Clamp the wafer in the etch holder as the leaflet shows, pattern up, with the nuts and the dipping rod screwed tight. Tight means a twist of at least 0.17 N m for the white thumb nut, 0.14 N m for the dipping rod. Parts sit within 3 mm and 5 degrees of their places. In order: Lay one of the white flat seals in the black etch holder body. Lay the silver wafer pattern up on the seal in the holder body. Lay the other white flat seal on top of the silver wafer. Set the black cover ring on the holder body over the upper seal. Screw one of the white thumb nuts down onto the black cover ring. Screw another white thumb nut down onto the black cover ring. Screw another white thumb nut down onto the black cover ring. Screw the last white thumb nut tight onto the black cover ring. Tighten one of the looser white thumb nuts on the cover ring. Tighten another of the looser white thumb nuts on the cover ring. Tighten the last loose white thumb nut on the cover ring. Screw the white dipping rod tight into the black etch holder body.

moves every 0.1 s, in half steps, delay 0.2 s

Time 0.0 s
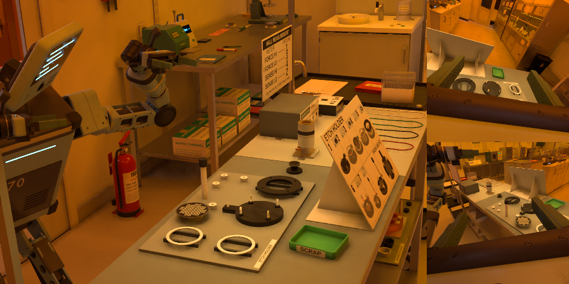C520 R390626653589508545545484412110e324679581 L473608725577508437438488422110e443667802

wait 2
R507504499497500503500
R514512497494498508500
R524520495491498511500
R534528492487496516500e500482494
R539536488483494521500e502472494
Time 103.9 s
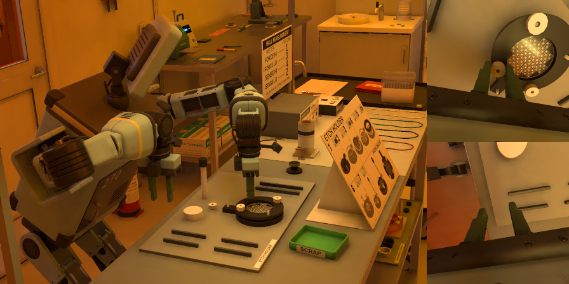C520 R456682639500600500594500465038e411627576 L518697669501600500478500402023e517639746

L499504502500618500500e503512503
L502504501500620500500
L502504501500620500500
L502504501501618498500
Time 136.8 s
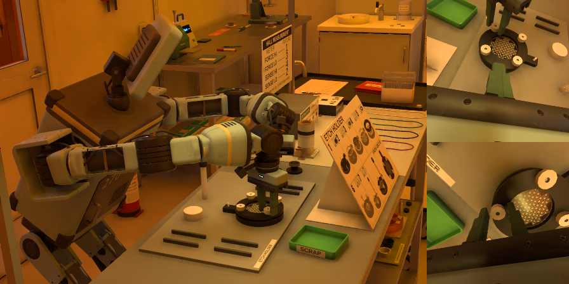C520 R529697640500600500435500576032e456639615 L535684678477557422404500528000e515660792

R500500500500406500500e500498500
R500500500500388500500
R500498500500382500500
R501500498499382502500
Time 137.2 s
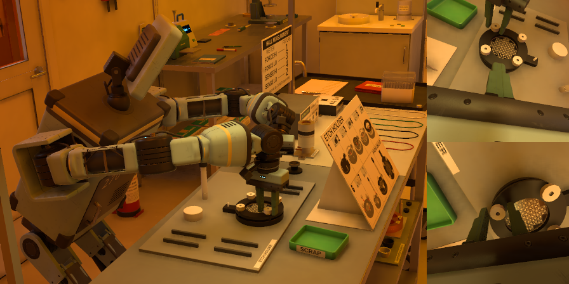C520 R529697640500600500408500538032e456639615 L535684678477557422404500528000e515660792

R501500498500382500500
R500502500500384500500
R500500500500384500500
R502500501500382500500
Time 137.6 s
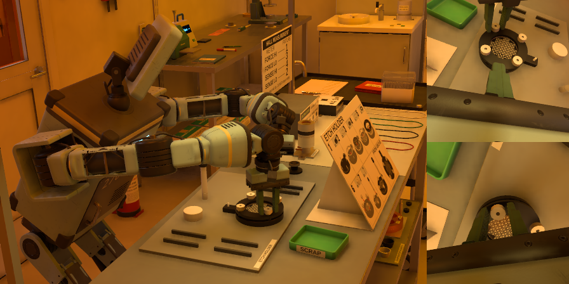C520 R529697640500600500412500452032e456641614 L535684678477557422404500528000e515660792

R502500501500382500500
R500500500500384500500
R500500500500384500500
R500500500500382500500
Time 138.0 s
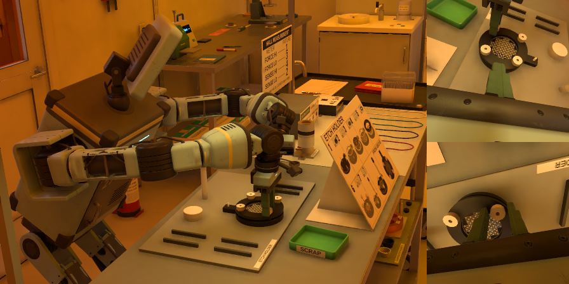C520 R529697640500600500481500402032e457643614 L535684678477557422404500528000e515660792

R501500503500382500500
R499500502500384500500
R500500500500384500500
R500500500500382500500
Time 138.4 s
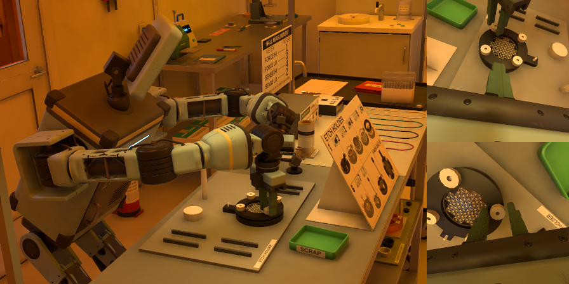C520 R529697640500600500564500423032e457645614 L535684678477557422404500528000e515660792

R500500500500384500500
R500500500500384500500e500498500
R500500500500384500500
R500500500498382499500
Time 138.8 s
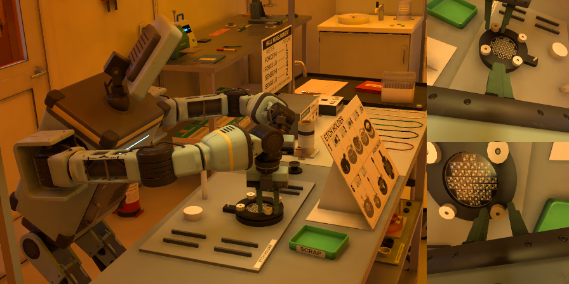C520 R529697640500600500600500501032e457646613 L535684678477557422404500528000e515660792

R498500499500382500500
R500500500500382500500
R500500500500384500500
R499500502499382502500
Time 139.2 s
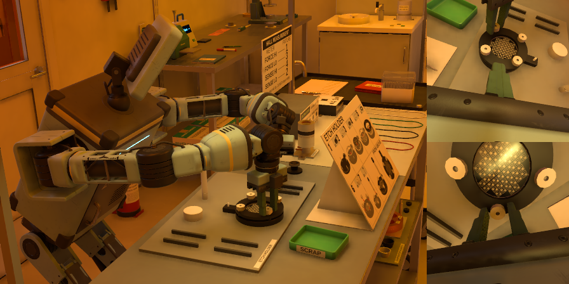C520 R529697640500600500562500578032e457647613 L535684678477557422404500528000e515660792

R500500500497390501487
R500502500500432500500
R498500499500476500500
hold
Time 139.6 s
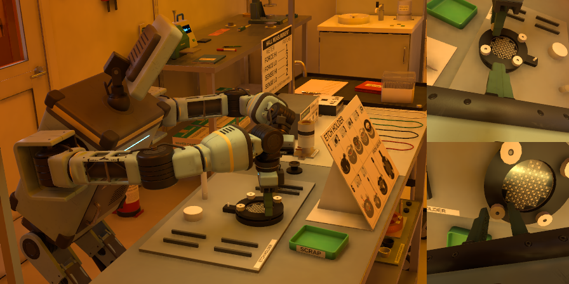C520 R529697640500600500486500599024e457647613 L535684679477557422404500528000e515660792

R500500500500508500500
R500500500500550500494
R500502500500594500500
R500502500500614500500
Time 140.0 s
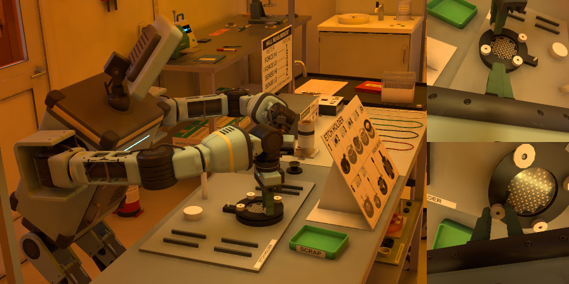C520 R529697640500600500483500599024e457647613 L535684678477557422404500528000e515660792

R500500500500618500500e497488501
R500502500501618498500
R500502500501618498500
R500502500500618500500
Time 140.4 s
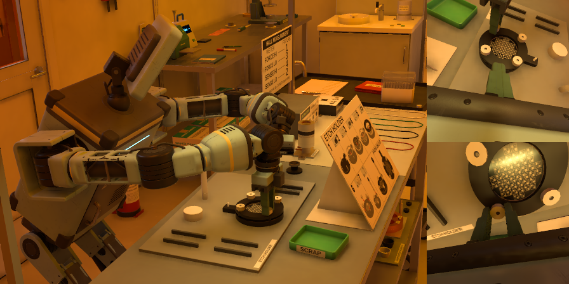C520 R529697640500600500558500581023e457646614 L534684678477557422404500528000e515660792

R502502501502618501500
R502502501501618498500
R502502501501618498500
R502502501500618500500
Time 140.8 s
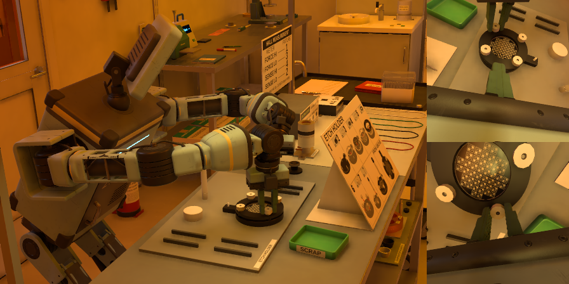C520 R529697640500600500600500495023e457645614 L534684678477557422404500528000e515660791

R502500501500618500500
R501502498501618498500
R501502498501618498500
R499502497500618500500e499488502 Le500502500
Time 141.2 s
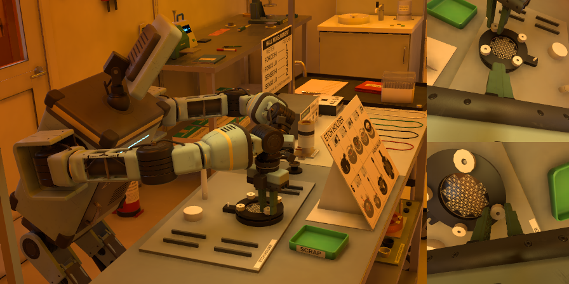C520 R529697640500600500559500419023e457645614 L535684679477557422404500528000e515660792

R499502497500618500500
R498502499500618500500
R498502499500618500500
R498502499500616500500
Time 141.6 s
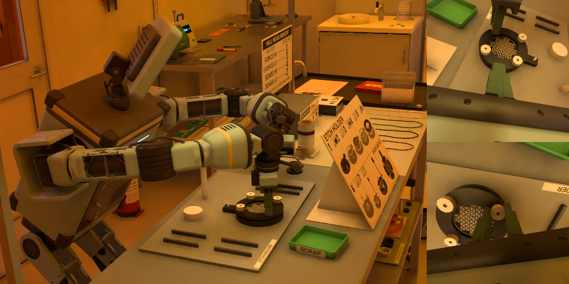C520 R529697640500600500485500401022e457643614 L535684679477557422404500528000e515660792

R498502499500616500500
R498502499500618500500
R498502499500618500500
R500502500500618500500
